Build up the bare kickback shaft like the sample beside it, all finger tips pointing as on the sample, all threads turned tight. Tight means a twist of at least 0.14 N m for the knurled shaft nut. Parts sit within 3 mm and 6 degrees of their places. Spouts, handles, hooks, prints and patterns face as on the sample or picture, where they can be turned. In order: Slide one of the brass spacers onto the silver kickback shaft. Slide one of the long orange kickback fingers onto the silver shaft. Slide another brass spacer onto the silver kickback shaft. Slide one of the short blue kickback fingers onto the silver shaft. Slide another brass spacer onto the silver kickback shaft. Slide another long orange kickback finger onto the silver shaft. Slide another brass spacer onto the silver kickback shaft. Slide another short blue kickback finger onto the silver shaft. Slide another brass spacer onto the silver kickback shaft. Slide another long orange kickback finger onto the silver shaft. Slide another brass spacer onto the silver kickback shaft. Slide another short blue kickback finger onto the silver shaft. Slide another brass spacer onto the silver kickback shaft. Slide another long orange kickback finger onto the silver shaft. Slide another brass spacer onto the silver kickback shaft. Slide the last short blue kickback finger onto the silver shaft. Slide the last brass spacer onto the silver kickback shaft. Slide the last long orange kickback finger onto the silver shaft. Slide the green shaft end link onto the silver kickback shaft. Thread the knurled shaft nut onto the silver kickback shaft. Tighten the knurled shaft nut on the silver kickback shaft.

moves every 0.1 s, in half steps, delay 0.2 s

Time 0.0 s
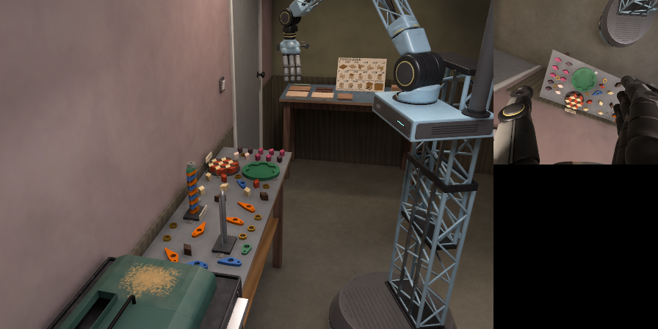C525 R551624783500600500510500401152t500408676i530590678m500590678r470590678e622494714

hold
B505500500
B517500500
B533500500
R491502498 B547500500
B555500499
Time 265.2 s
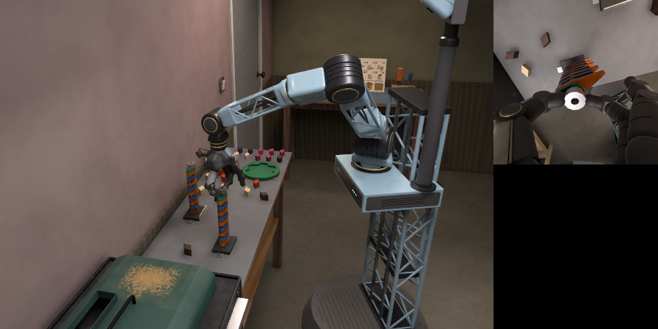C525 R473689599503600500568498573030t500471657i530595676m500524659r470595676e569577557

R502502499500596500500
R502502499500596500500e499544463
R500502500500594500500
R502502499500584500500
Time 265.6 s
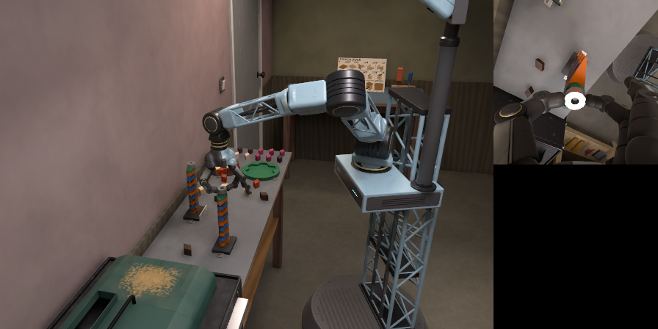C525 R473689599502600498598498522029t500471658i530595676m500524659r470595676e569583551

R500502500500568500500e498534478
R500502500500540500500
hold
hold
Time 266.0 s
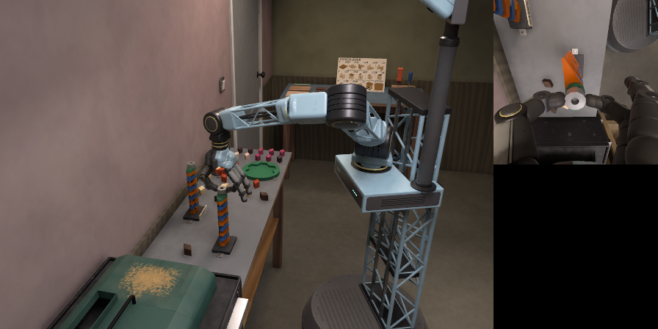C525 R473689599501600498594498465029t500471657i530595676m500524659r470595676e569593544

hold
Rt500507497m500489496
Rt500502499m500496499
Rt500499500m500499500
Rm500501500
hold
Rt500499500m500501500
Rt500497500m500503500
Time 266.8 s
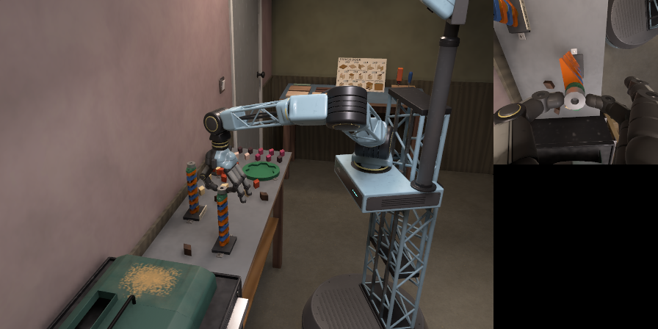C525 R473689599501600498593499465033t500470657i530595676m500526660r470595676e569593544

Rt500494501i500510495m500507500r500510495
Rt500494501i500517491r500517491
R501500502t500498500i500522486m500503500r500517490
Rt500501500r500516489
Ri500512491r500514490
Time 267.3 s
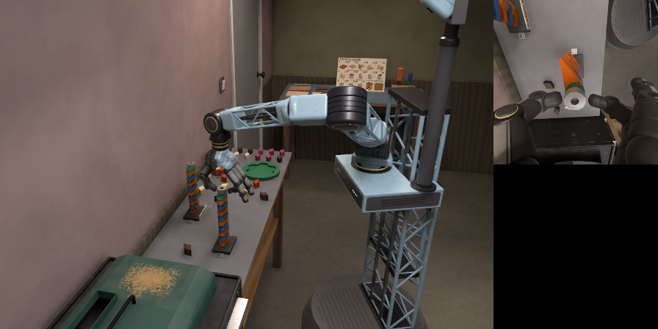C525 R473690599501600498594499465044t500464658i530611668m500532660r470609669e569593544

R500500500500496500500i500508494r500510492
R500500500500474500500r500506495
R501498502500448500500i500502498
R501498502500426500500e500468523
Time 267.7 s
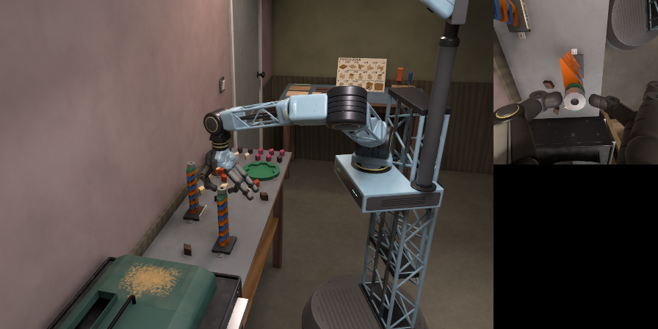C525 R473690599501600498594499467043t500466658i530624658m500532660r470622659e569592544

R501498502502412499500
R498498501502406501500i500503497
R500496500501404502500e505456536
R501496502501404502500i500504496
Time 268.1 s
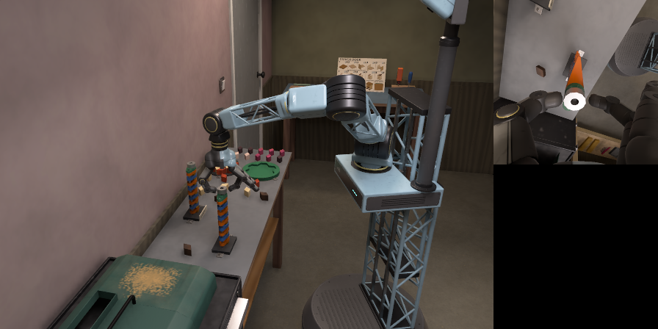C525 R473689599502600499595498530043t500466658i530622660m500532660r470624657e569584551

R500498500501404502500
R500498500501404502500e504458540
R501498502501404502500
R500498500501404502500
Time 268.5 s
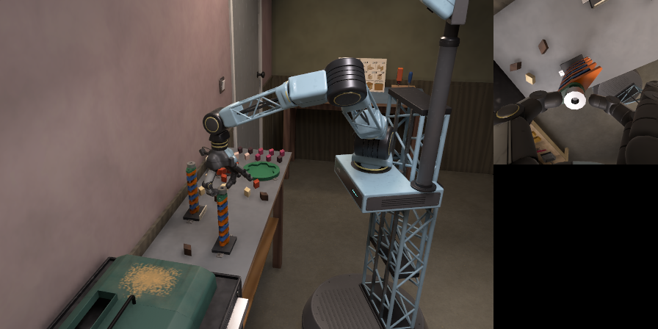C525 R473689599501600500554500584043t500466658i530622659m500532660r470624657e570575559

R498498501500402500500
R499498502500400500500e496464547
R498500501500400500500
R500500500500400500500
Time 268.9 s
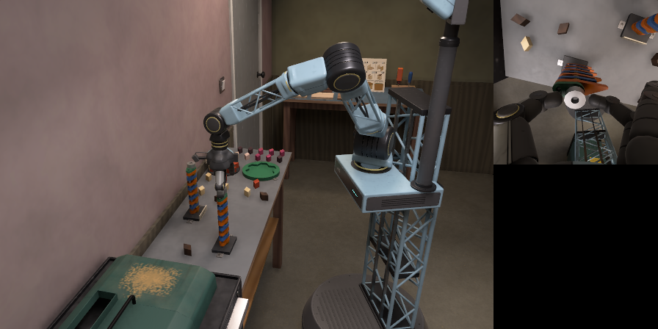C525 R472689599501600500486500599043t500466658i530622659m500532660r470624657e570566569

R500500500500400500500
R501498502500400500500e496474549
R499498498498400501500
R499500498498400501500
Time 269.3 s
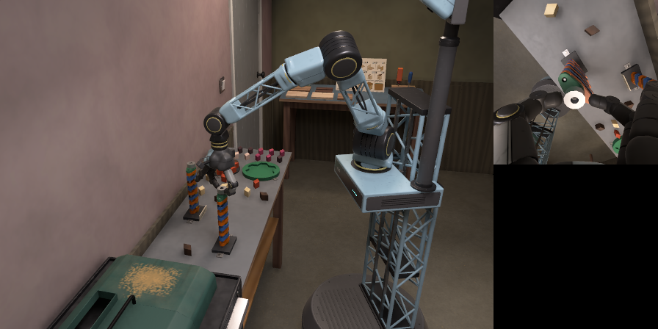C525 R472689599501600501430500571043t500466658i530622659m500532660r470624657e569561577

R498500501500400500500e493480543
R500500500500400500500
R501500498500400500500
R502498501500400500500e494484541
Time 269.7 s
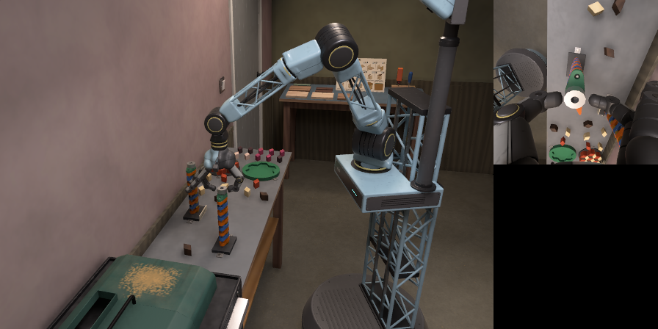C525 R472689599501600500400501507043t500466658i530622659m500532660r470624657e568557587

R501498502500400500500
R499500498500402500500
R500500500500404500500
R502500499498404501500e494492533
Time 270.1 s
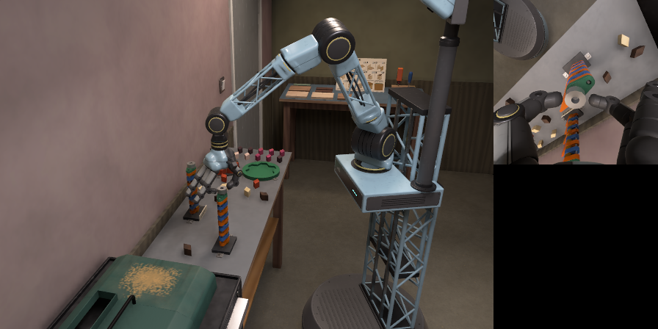C525 R472689598500600501421501439043t500466658i530622659m500532660r470624657e567553596

R502498499498404501500
R502500499500406500500
R501500502500406500500
R500500500500404500500
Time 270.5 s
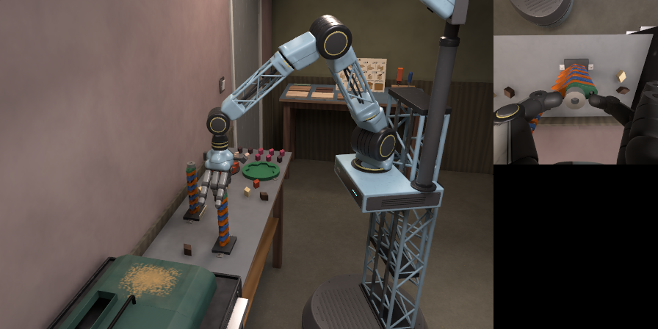C525 R472689598500600500478500402043t500466658i530622659m500532660r470624657e565551603

R500498500500404500500
R500498500500404500500e494496526
R502500501500406500500
R502500501500406500500
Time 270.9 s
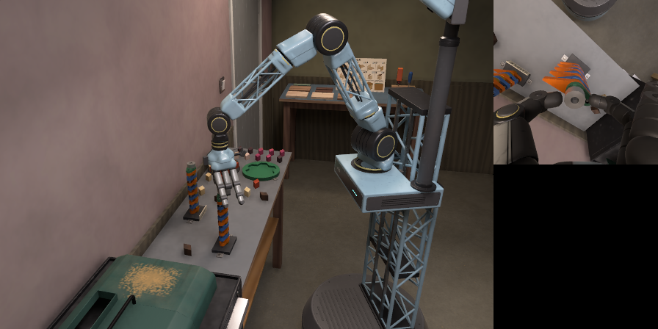C525 R472689598500600500545500411043t500466658i530622659m500532660r470624657e564550611

R501500502500404500500
R499500502500406500500
R500500500500418500500e495500522
R500500500500432500500
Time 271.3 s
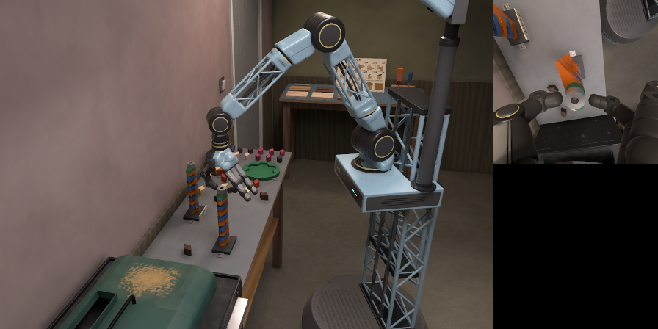C525 R473689598500600500595500468043t500466658i530622659m500532660r470624657e562549618

R500498500500460500500
R501498502
hold
hold
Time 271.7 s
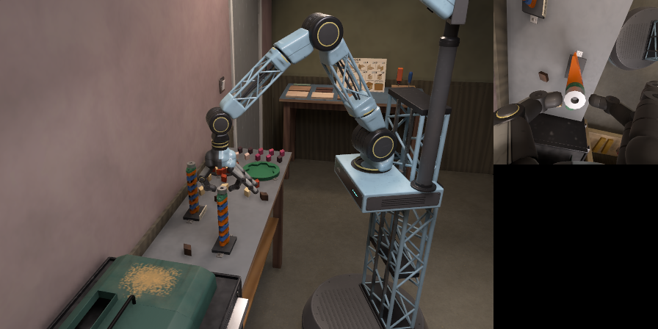C525 R473688599500600500600500500043t500466658i530622659m500532660r470624657e562549621

Rt500503500i500503497m500499500
Rt500506500m500495500
R500502500
Rt500499500i500503497m500495501
Rt500499500m500495501
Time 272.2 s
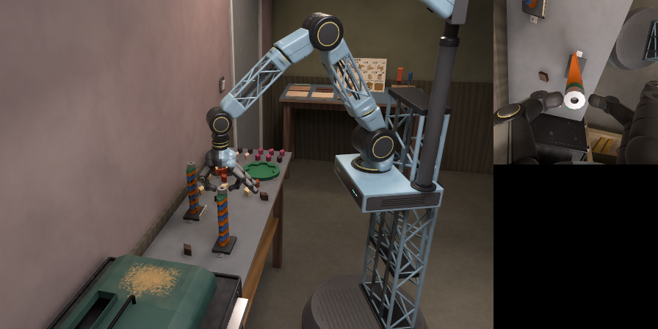C525 R473688599500600500600500499039t500468658i530622660m500531660r470624657e562549621

R502500499m500495500
Rt500502499m500498499
Rt500506497i500501499m500493496r500495504
Rt500509496i500497503m500487493r500493506
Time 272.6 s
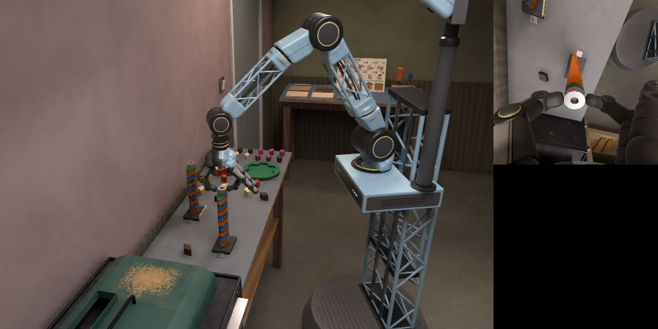C525 R473689598500600500600500499034t500468658i530621661m500525661r470624657e562549621

Rt500510496i500493505m500486493r500492506
Rt500510497i500493506m500485494r500492506
Rt500510497i500492506r500492506
Ri500492505r500492505
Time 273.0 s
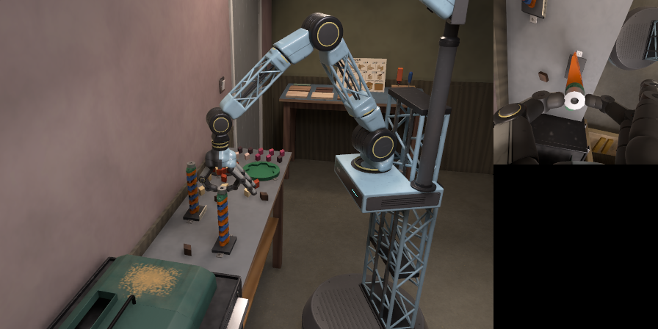C525 R473689598500600500600500499031t500470657i530615665m500524659r470617663e562549621

Rr500492505
R500498500500504500500m500485493r500492505
R500500500500524500500i500494503r500492505
R499500498500550500500i500493504r500492505
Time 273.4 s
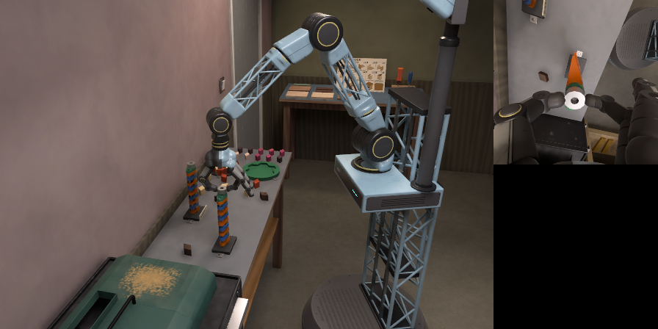C525 R473689598500600500600500499030t500470658i530606671m500524660r470607670e562549621

R499500498500574500500
R499500498500588500500i500495502r500496502e506502469
R499500498500594500500
R499500498500596500500
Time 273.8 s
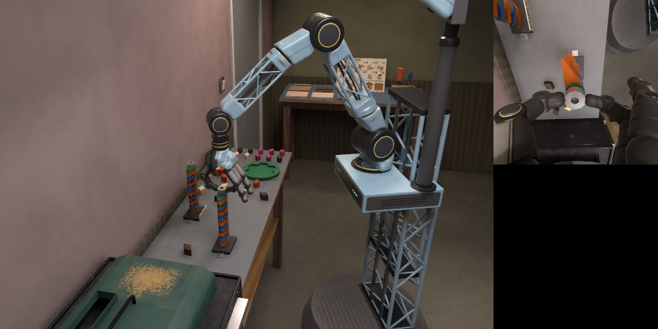C525 R473689598500600500592500460030t500471658i530599675m500524660r470599675e562549618

R500500500500596500500i500498501r500499500
R499500498500594500500e507506465
R498500499500594500500
R498500501500594500500r500498500
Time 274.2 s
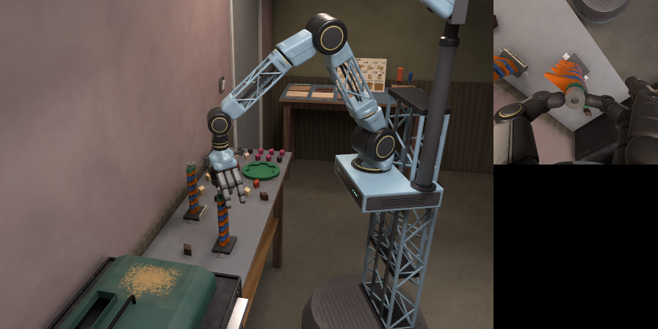C525 R473689598500600500546500411030t500471658i530596676m500524660r470596676e563550612

R498500501500596500500
R498500501500598500500e504508462
R498500501500600500500
R498500501500600500500
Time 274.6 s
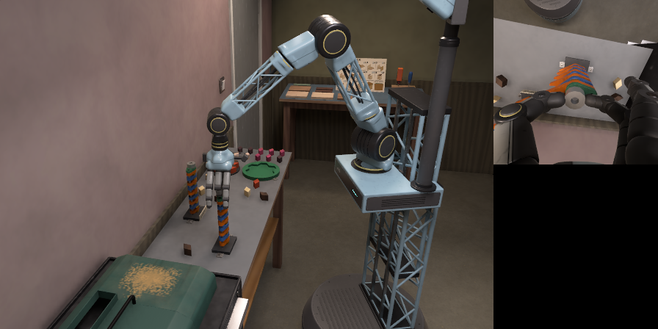C525 R472689598500600500479500402030t500471658i530595676m500524660r470594676e565551606

R499500502499600498500
R499500502499598498500e505514457
R501500502500598500500
R501500502500600500500
